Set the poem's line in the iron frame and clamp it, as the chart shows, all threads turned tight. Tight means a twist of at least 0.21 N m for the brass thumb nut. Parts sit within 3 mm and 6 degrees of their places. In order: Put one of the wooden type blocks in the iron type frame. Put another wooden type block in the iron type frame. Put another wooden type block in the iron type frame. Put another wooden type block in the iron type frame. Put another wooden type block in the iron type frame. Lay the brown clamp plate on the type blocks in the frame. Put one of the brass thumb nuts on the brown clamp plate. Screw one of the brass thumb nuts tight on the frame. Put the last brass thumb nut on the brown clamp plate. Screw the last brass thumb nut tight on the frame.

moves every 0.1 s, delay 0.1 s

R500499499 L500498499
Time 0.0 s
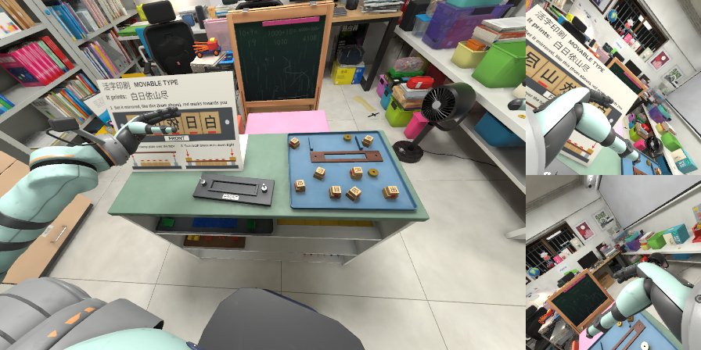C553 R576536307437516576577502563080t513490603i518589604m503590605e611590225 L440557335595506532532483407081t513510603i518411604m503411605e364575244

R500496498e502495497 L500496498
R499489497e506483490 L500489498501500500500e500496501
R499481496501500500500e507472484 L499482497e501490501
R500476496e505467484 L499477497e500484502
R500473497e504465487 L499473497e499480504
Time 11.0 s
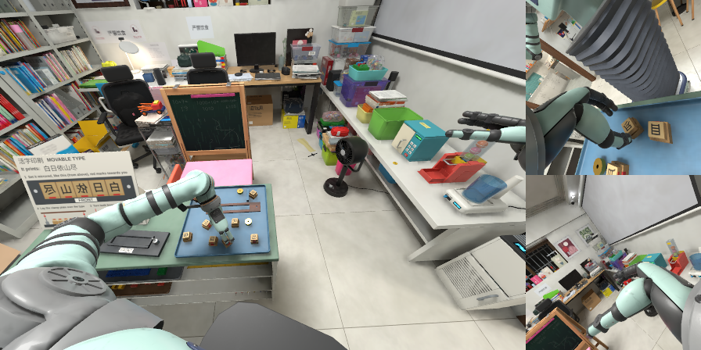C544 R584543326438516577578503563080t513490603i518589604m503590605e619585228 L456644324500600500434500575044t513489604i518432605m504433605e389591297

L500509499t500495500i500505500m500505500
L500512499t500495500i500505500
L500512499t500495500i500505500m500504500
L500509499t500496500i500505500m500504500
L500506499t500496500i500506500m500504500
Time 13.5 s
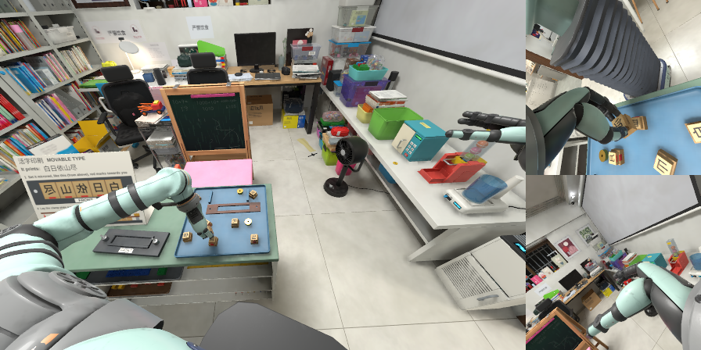C544 R584543326438516577578502563080t513490603i518589604m503590605e619585228 L436634324499596530445475580019t512478604i518448606m503446605e374579283

L438498499510511514500
L437499500502511515500
L436499501497510515500
L436499500495510514500e494480492
L435499500494511513500
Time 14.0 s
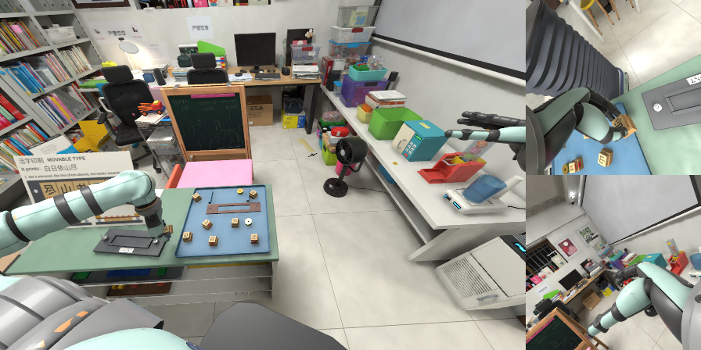C544 R584544326438516577578503563080t513490603i518589604m503590605e619585229 L401634325483592536470461587019t512478604i518448606m503446605e366565272

L435499500492511510500
L435498500485511503500
L436498501480510496500
L440500503480509491500
L446504502483508489500
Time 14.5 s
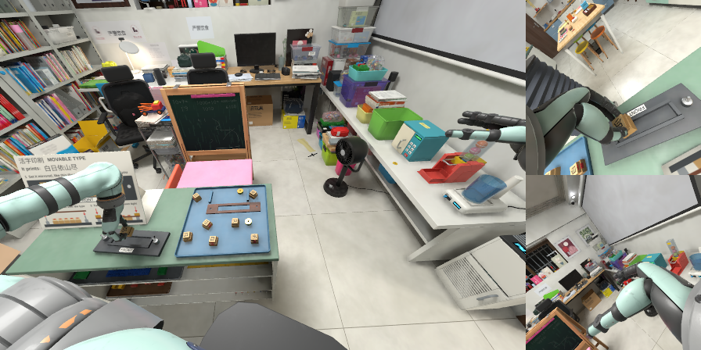C544 R584543326438516577578503563080t513490603i518589604m503590605e619585229 L367634325491599512489487599019t512478604i518448606m503446605e367562277

L457509500489506492500
L470513499494504496500
L485515498497502498500t503487497
L496515498499501500500
L500511498
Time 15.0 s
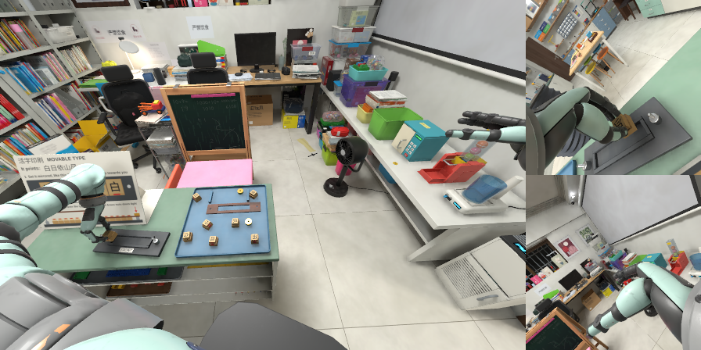C544 R584543326438516577578503563080t513490603i518589604m503590605e619585228 L354642325501600500495500600019t513478605i518448606m503446605e372573284

L500506499
hold
hold
L501499499
hold
hold
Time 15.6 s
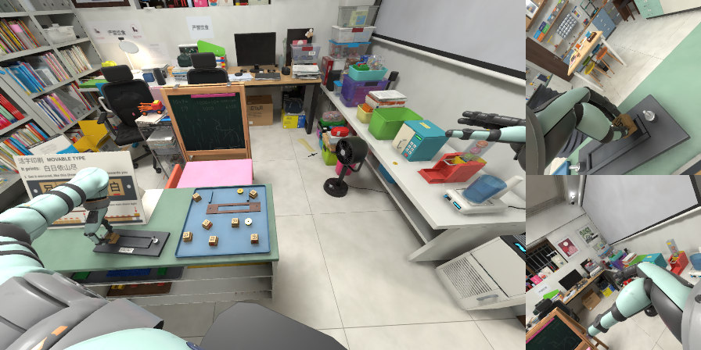C544 R584543326438516577578503563080t513490603i518589604m503590605e619585229 L354644325501600500495500600019t514478605i518448606m503446605e373574284

hold
L501498499501502501500t500487497
L502499501504505501500
L503501501504505500500
L502503500
L501504499
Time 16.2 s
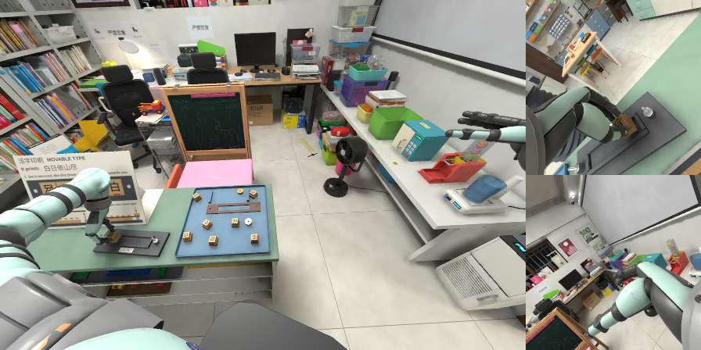C544 R584543326438516577578503563080t513490603i518589604m503590605e619585229 L354645326500600504501496600019t512478605i518448606m503446605e372575282

L501504499
L500503499
L500503499
L500504498
L499503498
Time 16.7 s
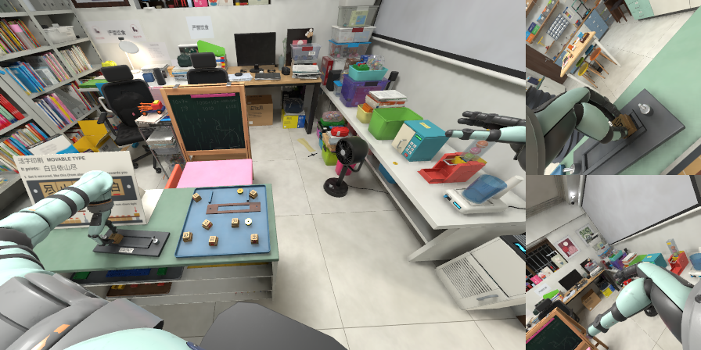C544 R584543326438516577578503563080t513490603i518589604m503590605e619585228 L354648326500600504501496600019t512478605i518448606m503446605e373577283

L498501499
L498501499
hold
hold
Lt502491497i500506498m500502499
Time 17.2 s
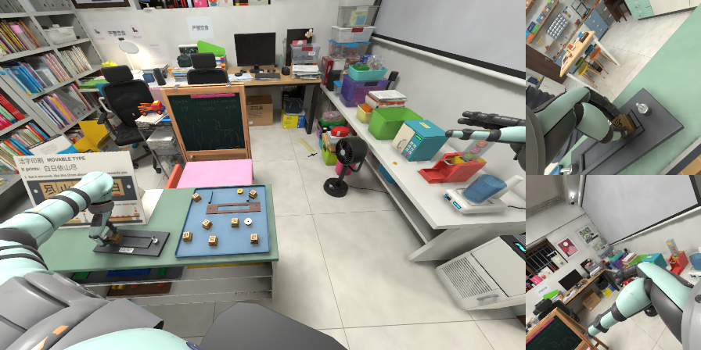C544 R584544326438516577578503563080t513490603i518589604m503590605e619585229 L353649326500600504501496600019t512478605i517448606m503446605e373578283

L499502498t500497500i500502500m500501500
L499501498t500501500i500499500m500499500
Lt500501500i500498500m500498500
L500498499t500501500i500498500m500497500
L501497499t500502500i500497500m500497500
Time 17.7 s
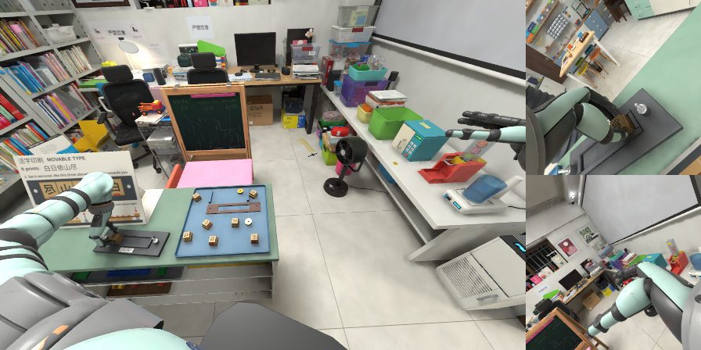C544 R584543326438516577578503563080t513490603i518589604m503590605e619585228 L354649326500600504501496600023t512481605i518446606m503444605e373578283

Lt501505500i500492500m500494501
Lt501505500i500491500m500493501
L500498499m500495500
Lt500501500
L500497499
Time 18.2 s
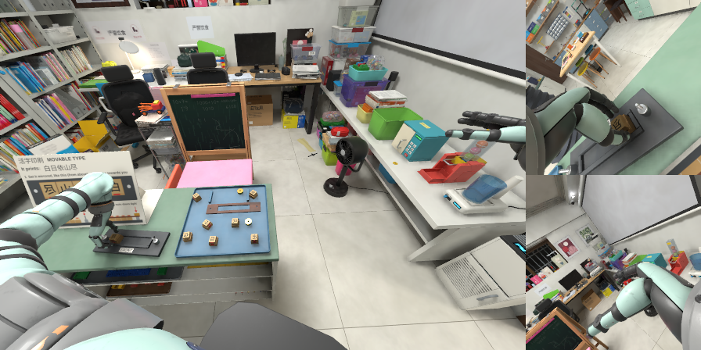C544 R584543326438516577578503563080t513490603i518589604m503590605e619585229 L354649326500600504501496600036t513486605i518437606m503437605e373578283

L501492499t500503499i500496499m500495500
L502485499501499501500
L507475500503496504500t500503500i500497500e491481492
L516468501507493507500e488474486
L533472503513488511500
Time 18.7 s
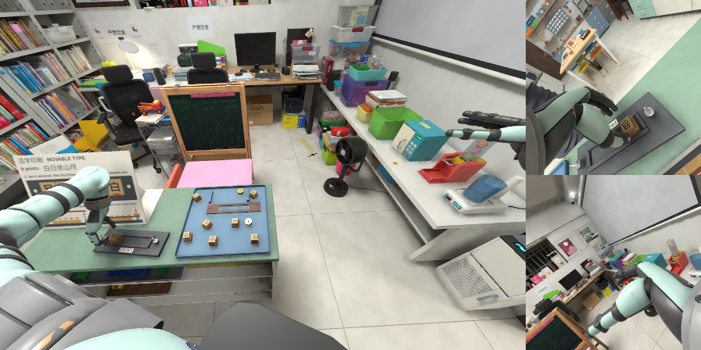C544 R584543326438516577578503563080t513490603i518589604m503590605e619585228 L356641327495600508497492600043t512489604i518433605m503432605e371573281

L548480504519484512500
L556489506520482507500
L558495508518481500500
L559498509514480492500
L558498510511479486500
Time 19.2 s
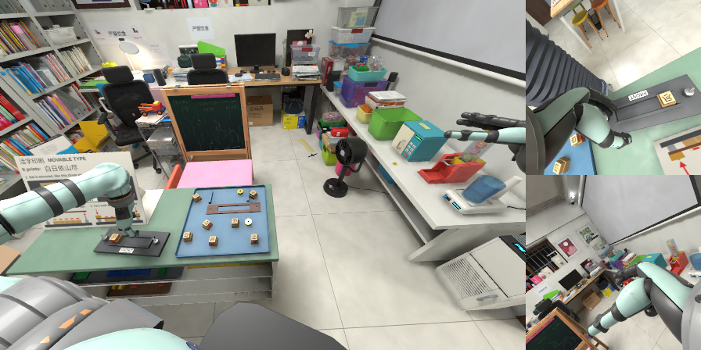C544 R584544327438516577578503563080t513490603i518589604m503590605e619586229 L385635332477591535465459584044t512489605i518433606m503432605e366564274

L558498510509479483500e504523500
L558499510506479482500
L557499511498480482500
L554499511490482482500
L548501511485484485500
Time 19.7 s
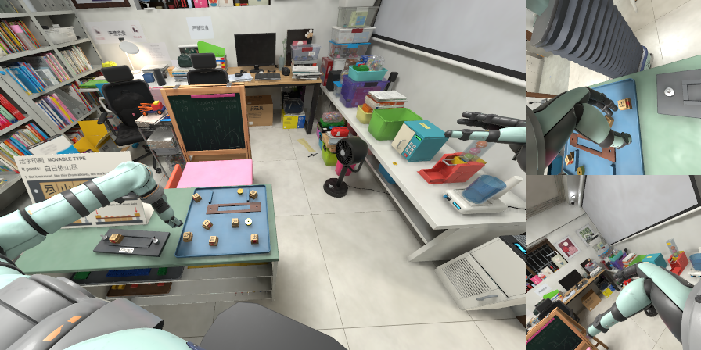C544 R584544326438516577578503562080t513490603i518589604m503590605e619585229 L417635338491595529426474562044t512489605i518433606m503432605e371575280

L541504511482486489500
L533507508484490493500
L526509506488493496500
L517510503492495498500
L510511501496496499500
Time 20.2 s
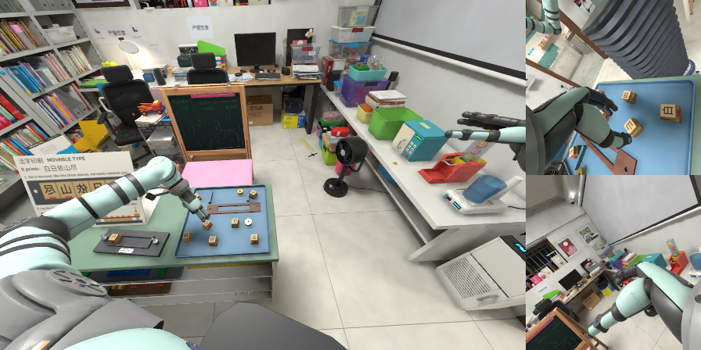C544 R584544326438516577578503562080t513490603i518589604m503590605e619585228 L433640341500600502414499551044t512489605i518433606m503432605e380583293

L505511500499497499500
L502508500500498500500
L500505499
L500502499
L500500499
